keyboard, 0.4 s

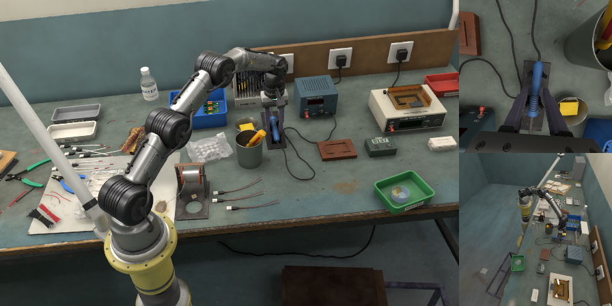R 84 899 1073, 0 100 -2, -100 0 -7, 32. Camera 942, -5 68 73, 100 7 0

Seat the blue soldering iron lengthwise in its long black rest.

> r21
